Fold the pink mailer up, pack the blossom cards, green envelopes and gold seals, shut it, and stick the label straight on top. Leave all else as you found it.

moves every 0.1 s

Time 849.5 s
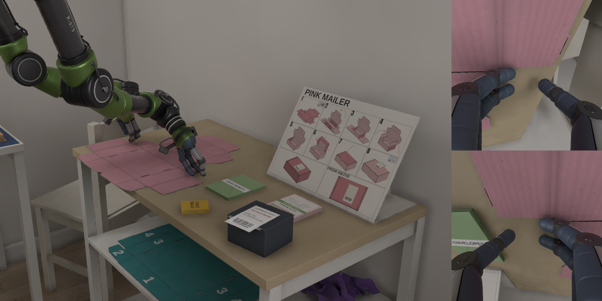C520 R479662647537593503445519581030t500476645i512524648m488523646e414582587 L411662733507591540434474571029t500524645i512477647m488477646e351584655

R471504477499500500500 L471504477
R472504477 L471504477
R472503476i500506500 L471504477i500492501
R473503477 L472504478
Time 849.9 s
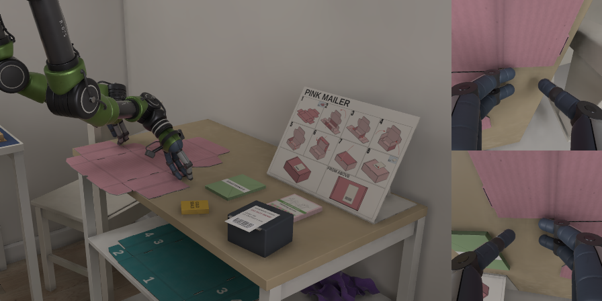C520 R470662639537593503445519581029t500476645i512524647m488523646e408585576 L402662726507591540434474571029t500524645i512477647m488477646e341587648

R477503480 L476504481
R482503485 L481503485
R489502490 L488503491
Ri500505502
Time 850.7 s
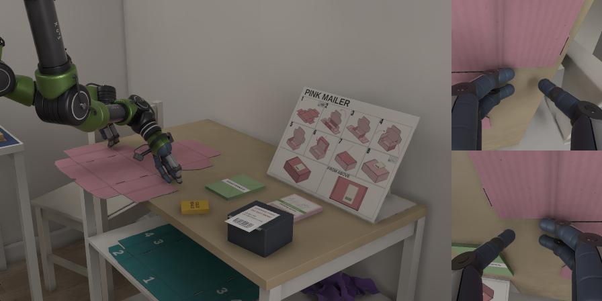C520 R463662634537593503445519581030t500476645i512524647m488523646e404587570 L396662721507591540434474571030t500524645i512476647m488477646e334588644

R499492498 L497493498i500504500
R497483500500500500500 L501484497499501500500t500495500i500505500m500504500
R488478506504498498500i500501500 L513477493493502497500t500495500i500506499m500504500
R475479512509497497500i500497499 L526478486486504494500t500496500i500505500m500504500
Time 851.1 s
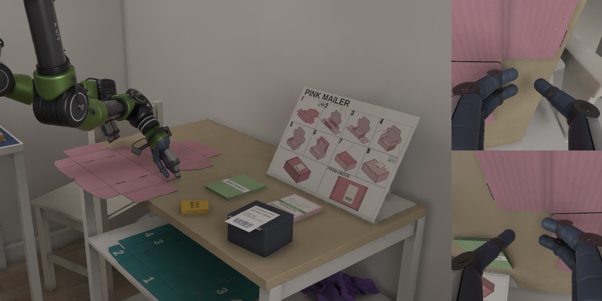C520 R461657635538592506444518581031t500476645i512527648m488523646e403587568 L398657719509593535435479573019t500518645i512481646m488482646e333588643

R462483518514495496500i500496498 L540481478478505490500t500495500i500505500m500504500
R454487524517495495500 L550486473473507488500t500495500i500505500m500504500
R449492526518494495500 L557490471471507487500t500495500i500505500m500504500
R448496528518494495500i500499500 L559495470470508487500i500505500m500504500
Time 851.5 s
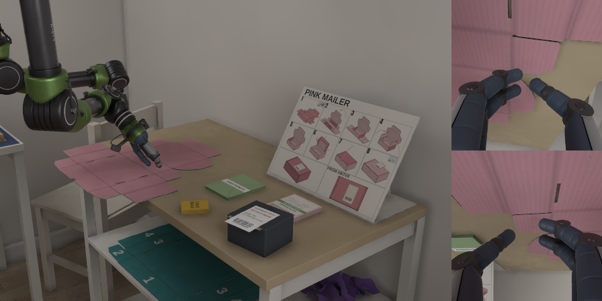C520 R444652644542587526440505580029t500476645i512524646m488523646e400588560 L417653709525597503440513579008t500512645i512487647m488487646e339587647

R447499528519494495500 L559498469470508487500i500504500m500504500
R448500527519494495500 L556499470470508487500t500497499i500502499m500502499
R455500523516495496500 L548499474474506489500t500492497i500505498m500505498
R466500518512496497500 L537499480480504491500t500499500i500501500m500501500
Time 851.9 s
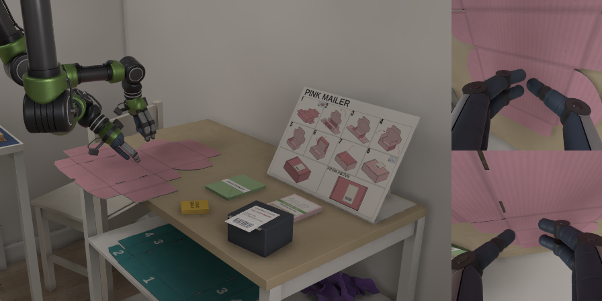C520 R427652654545576547435492575029t500476645i512523646m488523646e399588557 L437652699537587468451548573000t500507644i512491646m488491645e352583656

R480500510507497498500 L521499488489502495500t500497499i500503499m500503500
R491500504 L508499495495501497500t500495498i500505498m500505499
L501499498t500503501i500499501m500500501
Lt500505502m500498501
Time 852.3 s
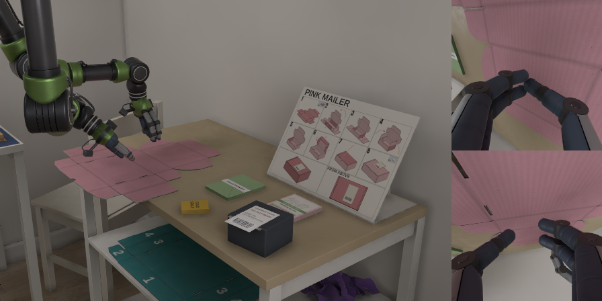C520 R424652656545573551433490574029t500476645i512523646m488523646e399588558 L440652697540583462454554570000t500506644i512493646m488493646e355582658

hold
R500500499
hold
R500500500 L500500500
R500500500
R500500500 L499500500
L499500499
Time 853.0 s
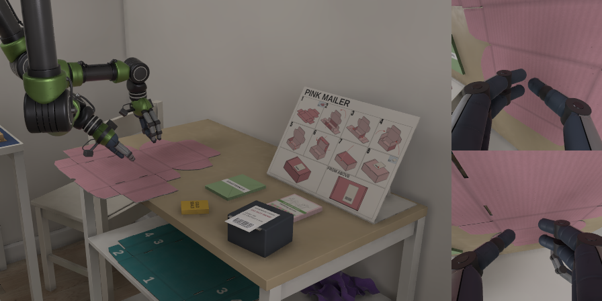C520 R424652656545574551433490574029t500476645i512523646m488523646e399588558 L440652697540583462454554570003t500510645i512491647m488491646e355582658

hold
hold
B499500500
B490499501
B476496502
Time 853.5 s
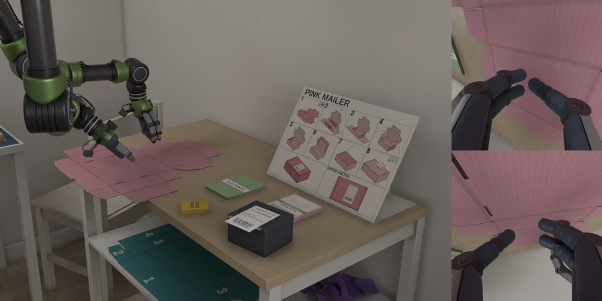C520 R423653656545574551433490573029t500476645i512523646m488523646e398588557 L440653696540583462454554570003t500510645i512491647m488491646e354582657

B461494503
B451492504
B445492504
B447492504
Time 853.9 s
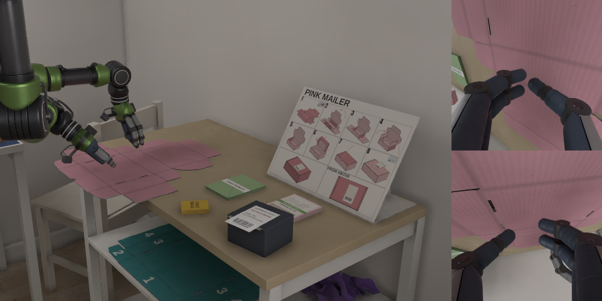C520 R409652640544573551432490573029t500476645i512523646m488523646e386588542 L425652681541583462454554570003t500510645i512491647m488491646e340582642

B454493504
B467495503
B482497502
hold
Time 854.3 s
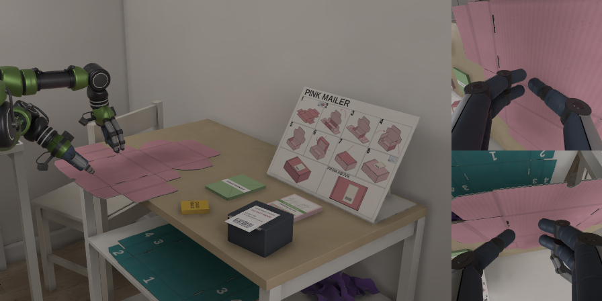C520 R398652628544573552431490572029t500476645i512523646m488523646e376588531 L413651670541583463453554570003t500510645i512491647m488491646e330582630

hold
hold
hold
hold
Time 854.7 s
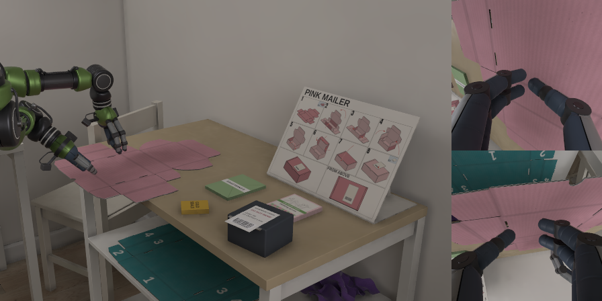C520 R400653630543574552431490572029t500476645i512523646m488523646e376588531 L415653672541583462453554569003t500510645i512491647m488491646e330582631

hold
hold
hold
hold
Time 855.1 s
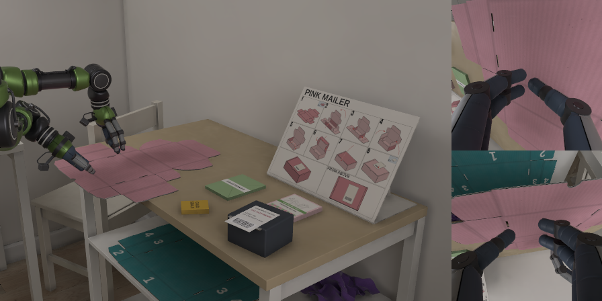C520 R399652629544574552431490572029t500476645i512523646m488523646e376588531 L414652671541583463453554569003t500510645i512491647m488491646e330582630

hold
hold
hold
R493507495501501498500 L502506495
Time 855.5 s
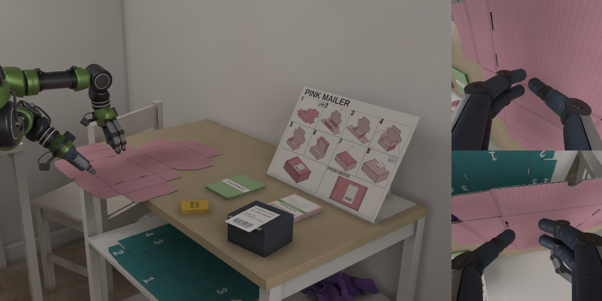C520 R399652630544574552431490572029t500476645i512523646m488523646e376588531 L414652671541583463453554569003t500510645i512491647m488491646e330582630

R487517491502501496500 L506514492
R480527487504501494500 L508519489500501500500
R476532485504502493500 L508520489
R477535486504502493500 L505520492
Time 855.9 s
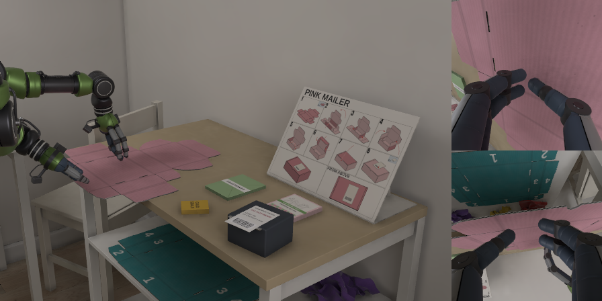C520 R393660626549568554432492573029t500476645i512523646m488523646e376588532 L417658668541583462453555570003t500510645i512491647m488491646e333581631

R482536489503502494500 L502520496
R492535495502501496500 L500519499
R502530502 L499518500
R512518509 L498514499
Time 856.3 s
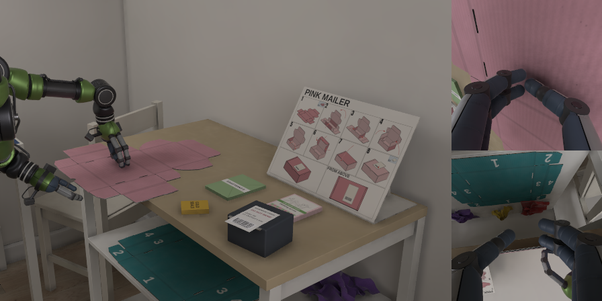C520 R389673624555563555433494574029t500476645i512523646m488523646e372587540 L418664668541583462454555570000t500504642i512491647m488491646e335580632

R517503512 Lt500508504
R515485510500499501500 L500508496500500501500t500512506
R510471506500498502500 Lt500514507
R509465505500498503500 L500507495t500517507
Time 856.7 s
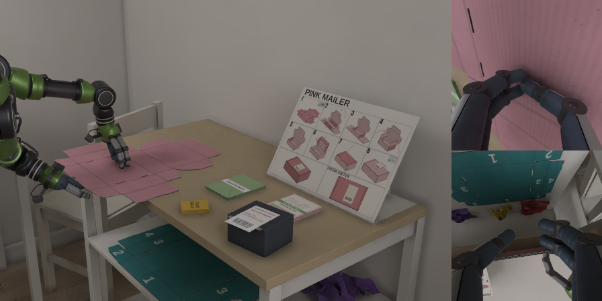C520 R394670627553564555432493573029t500476645i512523646m488523646e373587539 L418665668541583462454555570000t500501641i512490647m488490646e336579633

R513463509499498505500m500500501 Lt500519508
R518465514497498509500 Lt500521508i500501500
R522468517495498512500 Lt500522509
R524471519494498514500m500501500 Lt500524509
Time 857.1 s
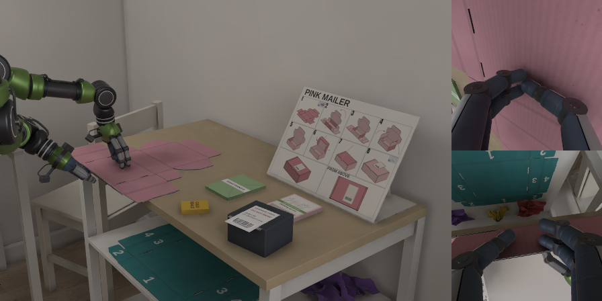C520 R399659631545571554431490572029t500476645i512523646m488523647e376588534 L418665668541583462454554570000t500502641i512491647m488490646e336579633

R526474521494497516500 Lt500526509
R527481522495497516500 Lt500528509
R529490523495498515500 Lt500529509
R529501522493498514500 Lt500530509
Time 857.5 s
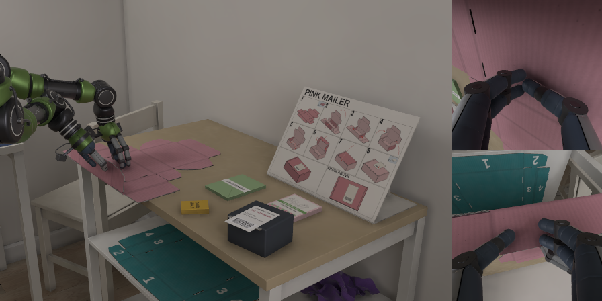C520 R408652638528583549431482570029t500476645i512523646m488523646e377588539 L418664668541583462454555570000t500503642i512491647m488490646e336579633

R527508521492499515500 Lt500532509
R522511517493499513500t500499500 Lt500533509
R516510513494500510500 Lt500534509
R509507508496500506500t500498501 Lt500535508
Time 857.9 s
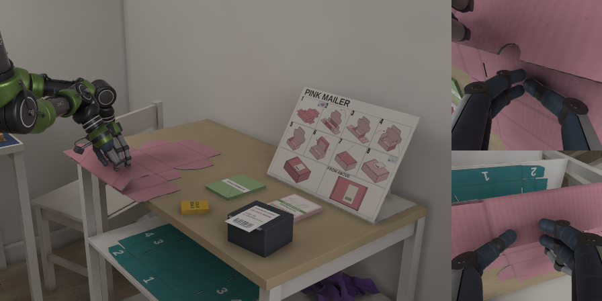C520 R415655643514590541434478572027t500479644i512523646m488523647e380585550 L419664668542583463454555570000t500505643i512491647m488490646e336579633

R504505505t500496502 Lt500535508
R497499499t500495503 Lt500535507
R489493493t500494503 Lt500535507
R478489485499499501500t500494503 Lt500536507
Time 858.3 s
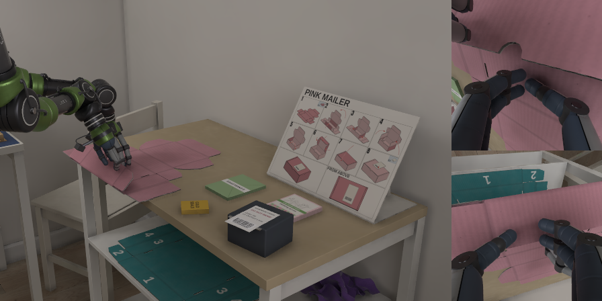C520 R414654643512591539435478572028t500478645i512523646m488523647e380586550 L419664668542583463454555570000t500506644i512491647m488490646e336579632

R471489477498499502500t500495502
R477494467496500503500t500496501 Lt500538508
R488501459495500504500t500500499
R503507452495501504500t500502499m500499500
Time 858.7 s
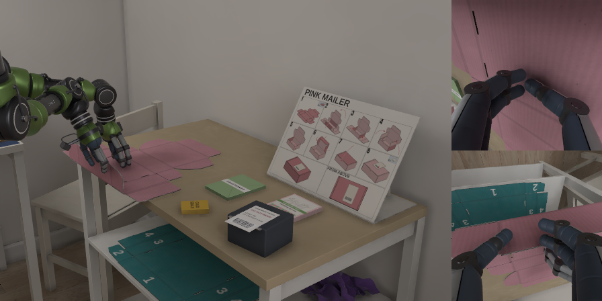C520 R406651632510593536435479573033t500473647i512523646m488524647e378587540 L419664668541583462454555570000t500506643i512491647m488490646e336579633

R513510449495500504500t500503499
R520514452496500504500t500502499
R523516459496500503500
R523516469497500503500
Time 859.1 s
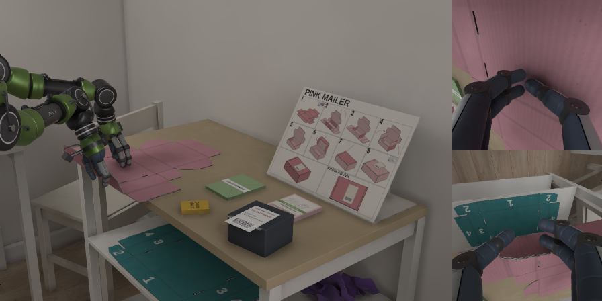C520 R412656615505595531436479574030t500476646i512523646m488523647e376588528 L419664667541583462454555570000t500506644i512491647m488490646e336579633

R520513477
R513508487
hold
hold
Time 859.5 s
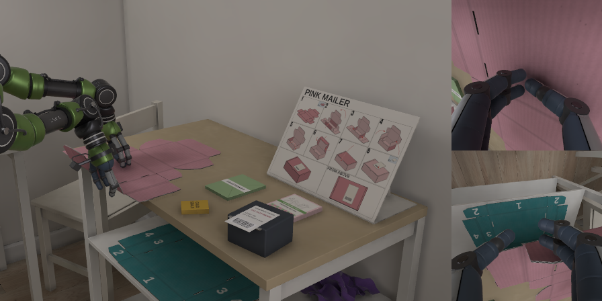C520 R418659608503595530436479574030t500476645i512523646m488523647e375588526 L419664667541583462454555570000t500506644i512491647m488490646e336579632

hold
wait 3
R500501502
hold
hold
